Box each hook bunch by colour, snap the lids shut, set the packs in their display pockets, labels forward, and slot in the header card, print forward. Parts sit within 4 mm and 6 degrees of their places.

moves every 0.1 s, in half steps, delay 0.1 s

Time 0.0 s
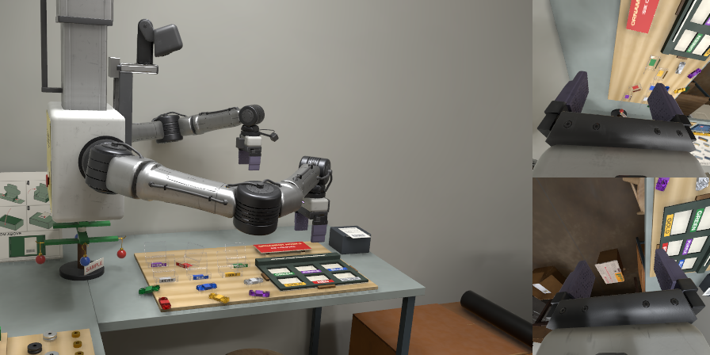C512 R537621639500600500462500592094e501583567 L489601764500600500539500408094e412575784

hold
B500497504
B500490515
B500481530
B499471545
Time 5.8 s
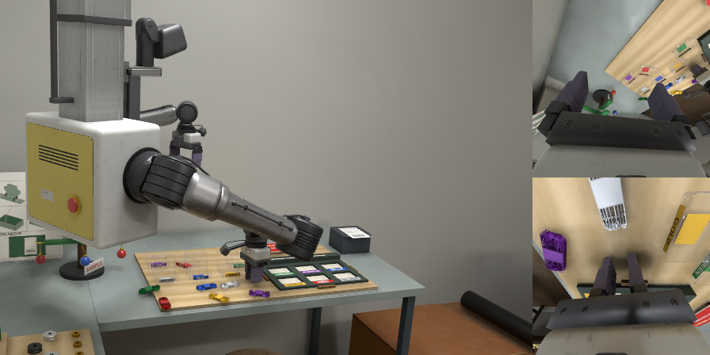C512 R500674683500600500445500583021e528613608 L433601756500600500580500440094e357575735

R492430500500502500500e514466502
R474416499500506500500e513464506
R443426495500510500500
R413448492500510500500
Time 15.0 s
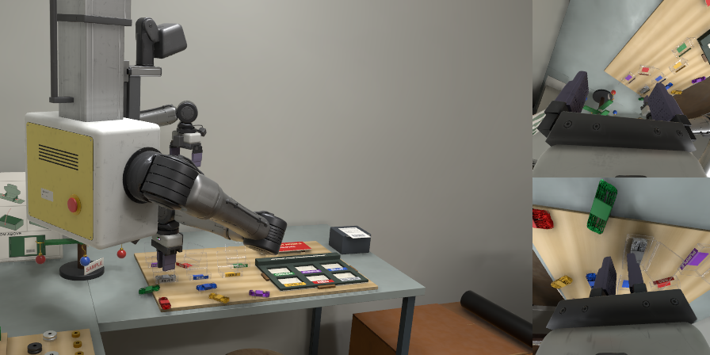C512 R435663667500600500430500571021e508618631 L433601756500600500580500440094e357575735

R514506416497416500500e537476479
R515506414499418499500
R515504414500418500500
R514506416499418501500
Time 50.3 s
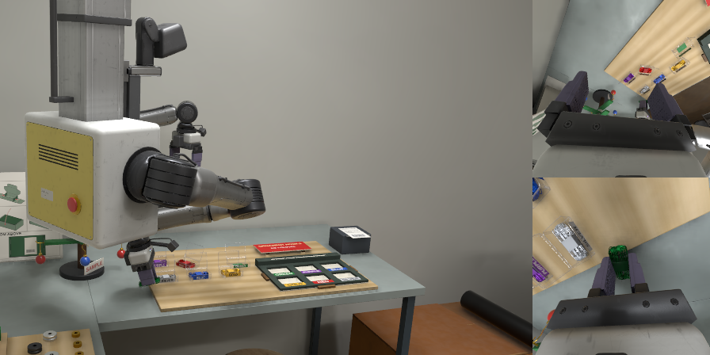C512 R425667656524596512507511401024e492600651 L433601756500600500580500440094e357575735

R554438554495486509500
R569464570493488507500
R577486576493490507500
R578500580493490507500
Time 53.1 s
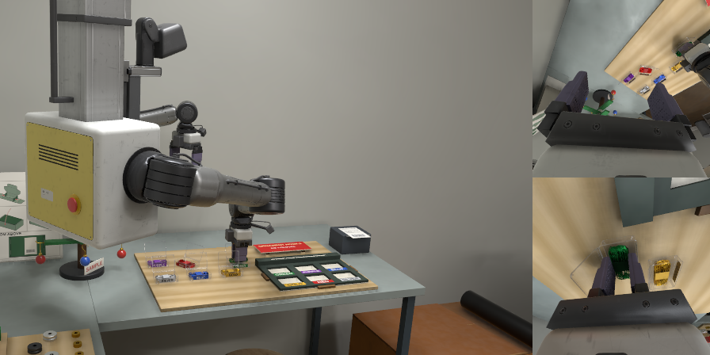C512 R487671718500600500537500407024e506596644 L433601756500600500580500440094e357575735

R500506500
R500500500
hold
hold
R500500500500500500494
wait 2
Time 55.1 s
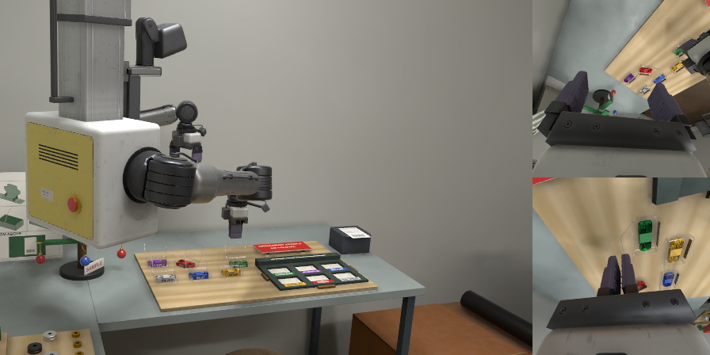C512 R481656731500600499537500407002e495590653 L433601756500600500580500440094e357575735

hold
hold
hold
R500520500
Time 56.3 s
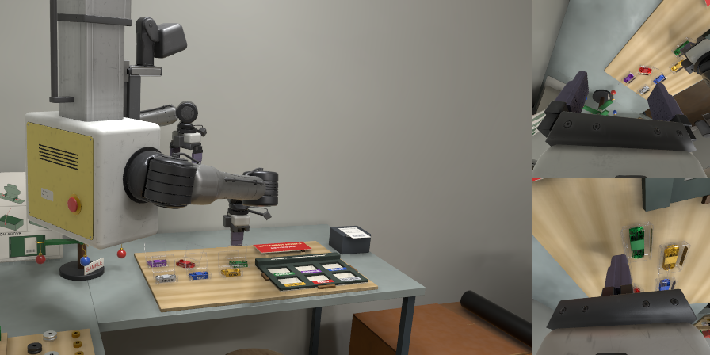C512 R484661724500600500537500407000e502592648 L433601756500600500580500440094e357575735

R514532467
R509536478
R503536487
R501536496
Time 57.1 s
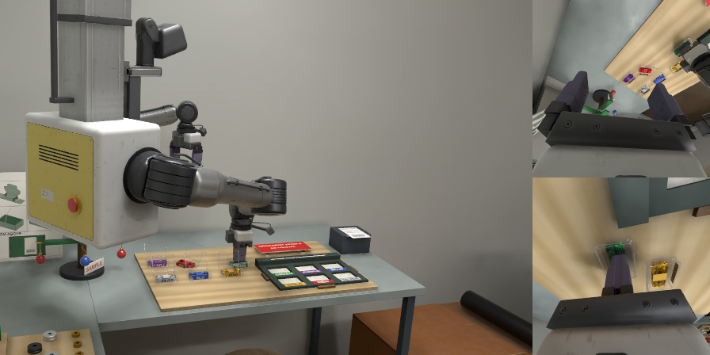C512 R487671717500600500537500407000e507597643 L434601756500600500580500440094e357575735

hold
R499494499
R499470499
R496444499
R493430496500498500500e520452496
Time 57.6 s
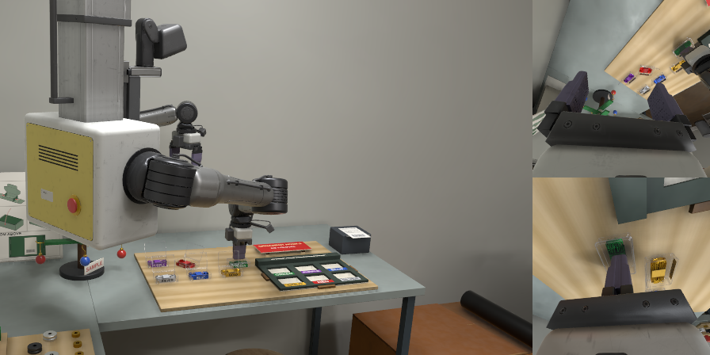C512 R487668716500600500537500407000e508596643 L433601756500600500580500440094e357575735

R476434484500496500500
R459448474
R450472469500498500500
R456490474
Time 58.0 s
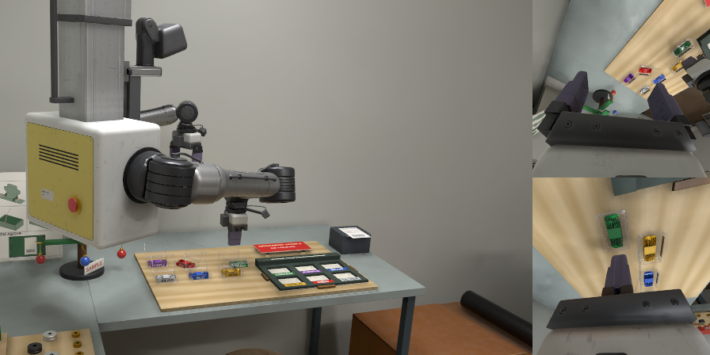C512 R481656713500600500539500408000e512587641 L433601756500600500580500440094e357575735

R474502485
hold
hold
R500500500
R500504500
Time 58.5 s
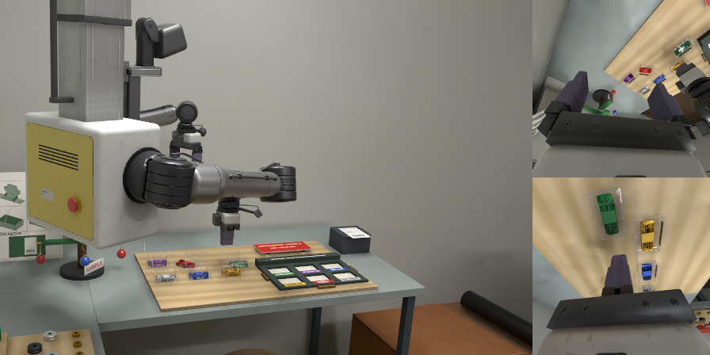C512 R476655710500600500539500408000e513586641 L433601756500600500580500440094e357575735

R500522500
R500538500
R500532497
R502512491
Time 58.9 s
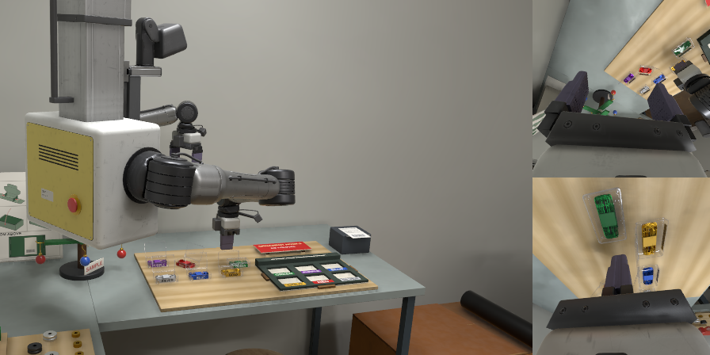C512 R476660710500600500539500408000e512589641 L433601756500600500580500440094e357575735

R511500478
R516498466e527488479
R517504459
R516512461
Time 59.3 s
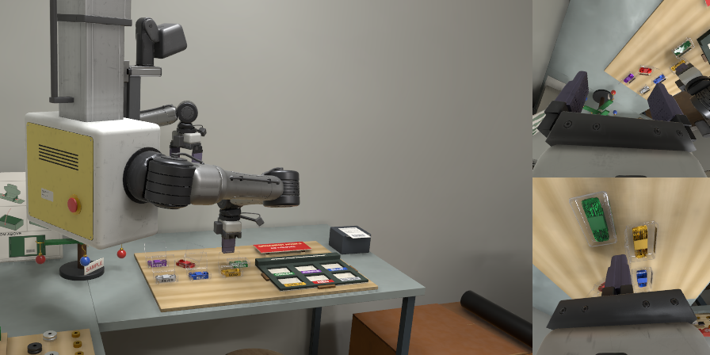C512 R478661705500600500539500408000e515589638 L433601756500600500580500440094e357575735

R516524464
R514532467
R510536477
R505536488
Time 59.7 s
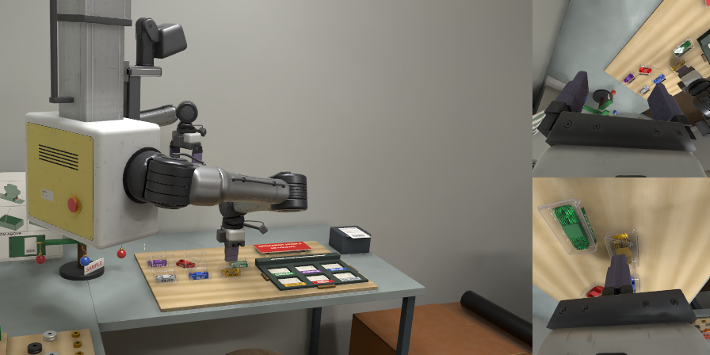C512 R481666698500600500539500408000e520590633 L433601756500600500580500440094e357575735

R501536496
R500534497
R500522500
R500520500
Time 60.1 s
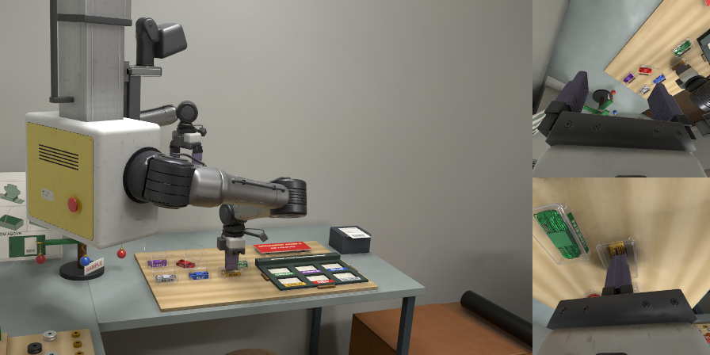C512 R482671697500600500539500408000e520594632 L434601756500600500580500440094e357575735

hold
hold
R500522500
R500524500
hold
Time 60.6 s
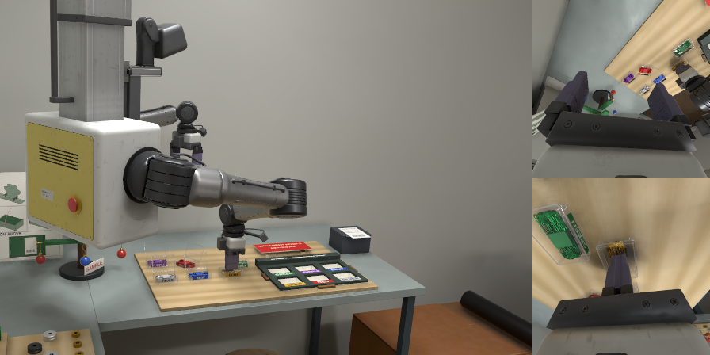C512 R482671697500600500539500408000e520594632 L434601756500600500580500440094e357575735

R499524499
hold
hold
R500498497
R499470499500498500500e506474502
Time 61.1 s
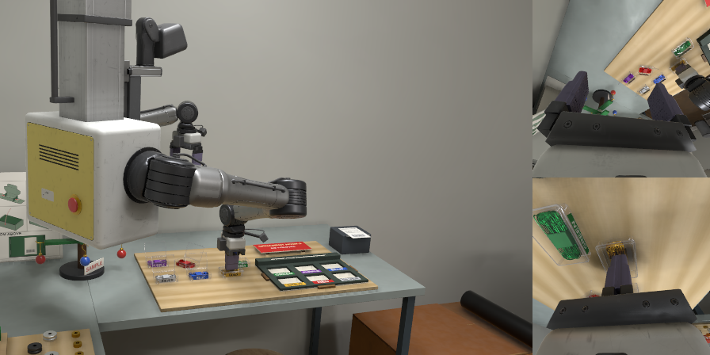C512 R482671697500600500539500408000e520594632 L434601756500600500580500440094e357575735

R492438506500486500500
R487418518500472500500
R468428539500462500500
R448450555500460500500
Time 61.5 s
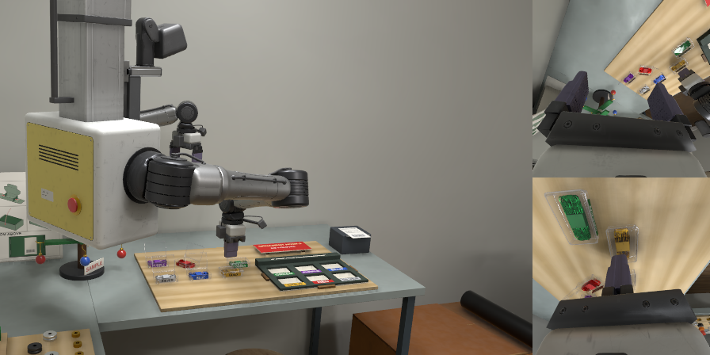C512 R480659699500600500551500414000e521587633 L434601756500600500580500440094e357575735

R432478568500462500500
R429494574500466500500
R429506574500468500500e416512562
R432508571500470500500e413512556
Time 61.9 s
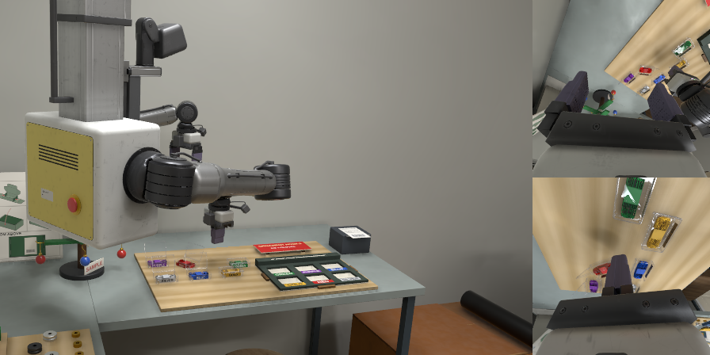C512 R467655713500600500571500430000e509586644 L433601756500600500580500440094e357575735

R440508562500474500500e418510547
R455506548503480500500
R476502527503488500500
hold
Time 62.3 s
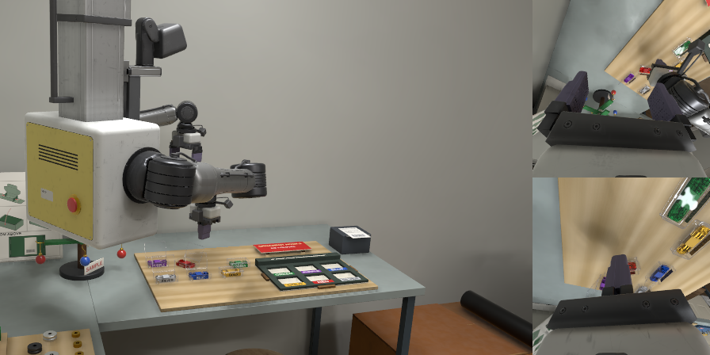C512 R455656724500600500582500443000e493588654 L433601756500600500580500440094e357575735

R500500500500500500500
hold
R500504500
R500520500
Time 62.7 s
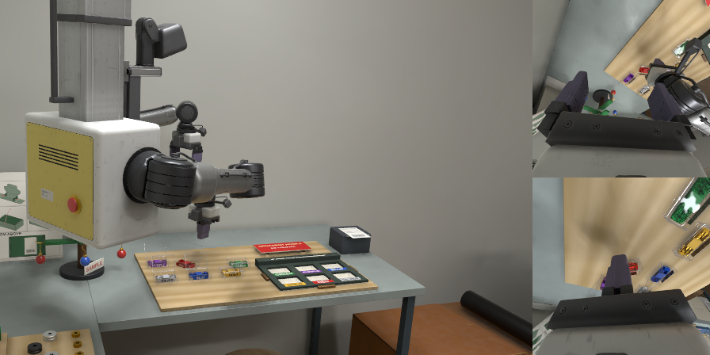C512 R455656725500600500583500444000e491588655 L433601756500600500580500440094e357575735

R500534497
R489528485
R481510473
R478500464
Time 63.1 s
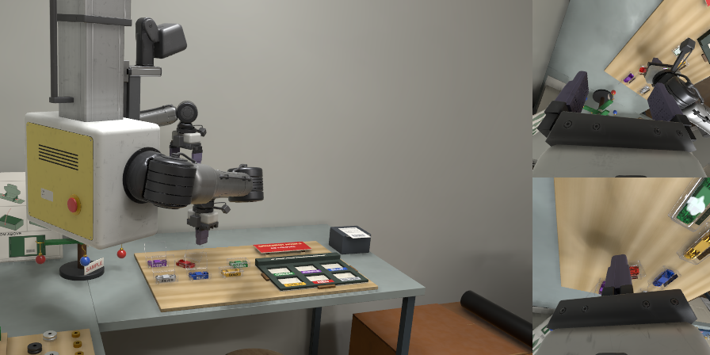C512 R454661723500600500583500444000e491591654 L433601756500600500580500440094e357575735

R478498464
R477504463e515492495
R475512465
R478524467
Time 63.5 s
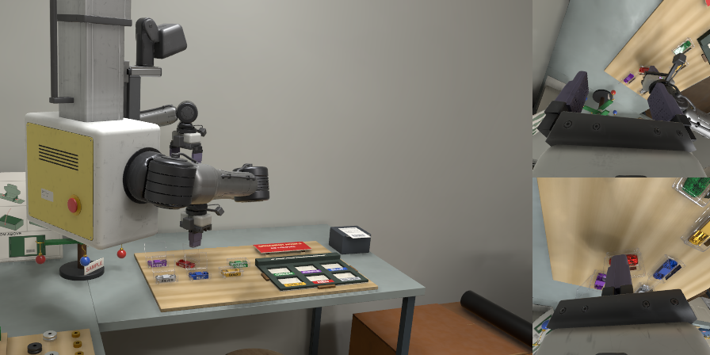C512 R449661715500600500583500444000e495590653 L433601756500600500580500440094e357575735

R480532471
R485536478
R491536489
R497538495
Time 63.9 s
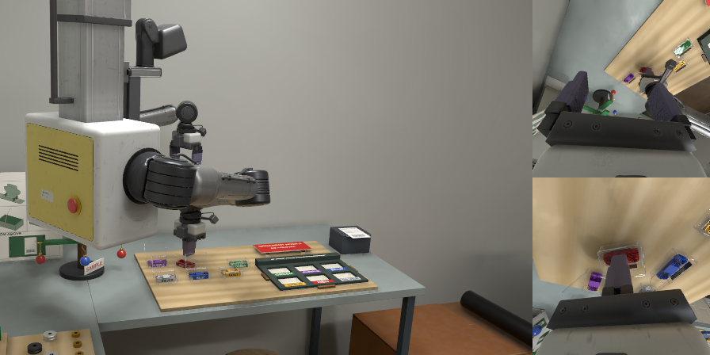C512 R445668710500600500583500444000e495593652 L433601756500600500580500440094e357575735

R499538499
R500526500
hold
hold
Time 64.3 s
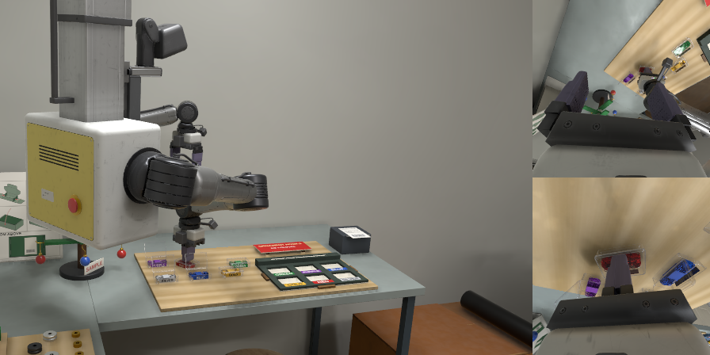C512 R445671710500600500583500444000e494596651 L434601756500600500580500440094e357575735

hold
R501496499
R501472499500504500500
R501446499500522500500
R507434495500542500500e520456499
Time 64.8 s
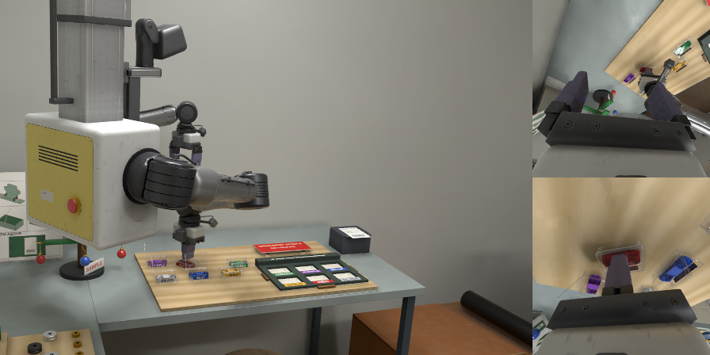C512 R445668710500600500581500442000e495595651 L433601756500600500580500440094e357576735

R515438486500558500500
R520452475500566500500
R524474467500558500500
R524490467500544500500
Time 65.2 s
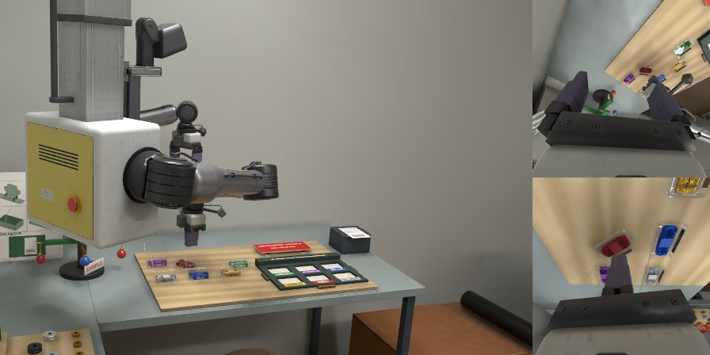C512 R448657706500600500551500414000e501588650 L433601756500600500580500440094e357575735

R516500479500524500500
hold
hold
hold
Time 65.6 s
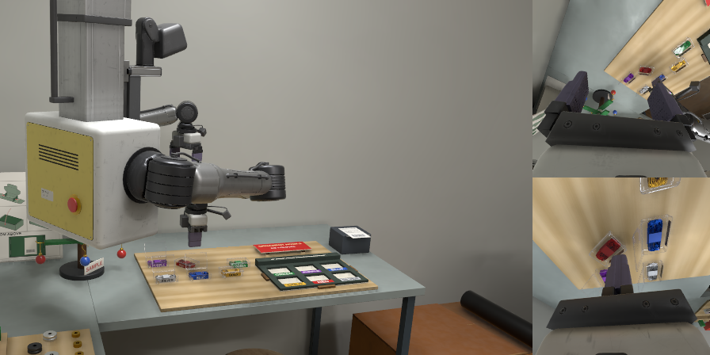C512 R451656703500600500538500407000e506587646 L433601756500600500580500440094e357575735

R500520500
R501534496
R505530483
R511510470
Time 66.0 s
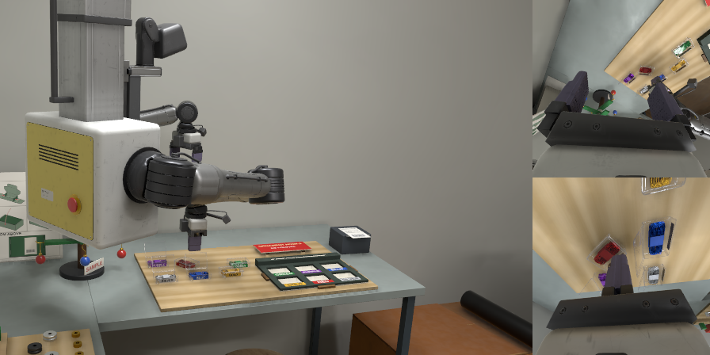C512 R451660702500600500538500408000e505590646 L433601756500600500580500440094e357575735

R518500462e527490481
R519498461
R517504459
R515514459
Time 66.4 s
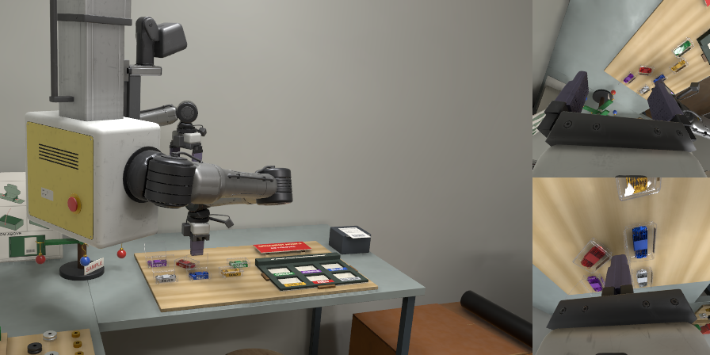C512 R454661695500600501538500408000e510589643 L433601756500600500580500440094e357575735

R515524462
R514532467
R510534477
R506536487
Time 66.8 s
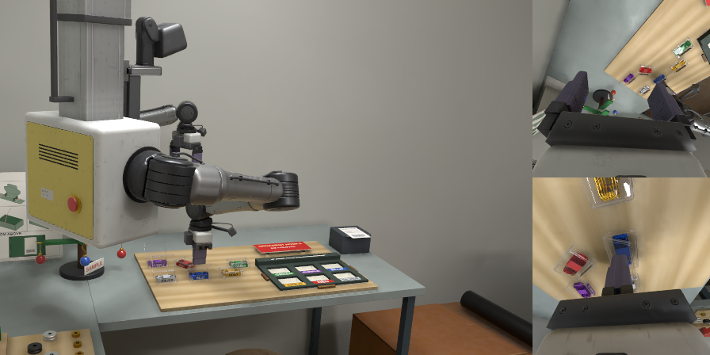C512 R457666687500600500538500408000e515591638 L433601756500600500580500440094e357575735

R501538496
R500538497
R500524500
R500520500
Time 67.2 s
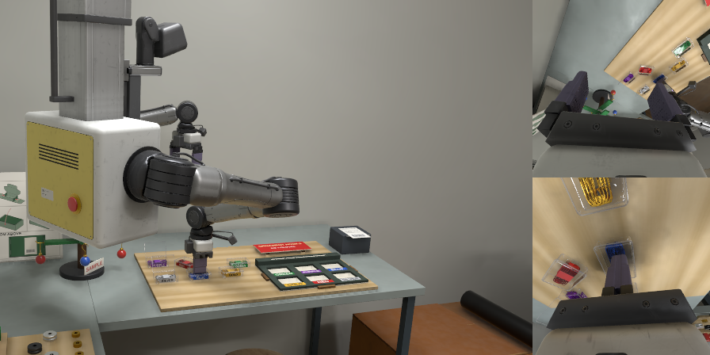C512 R458671686500600500538501408000e515595637 L434601756500600500580500440094e357575735

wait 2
R500496500
R497470500
R487436502e505454510
R475416507e498444517
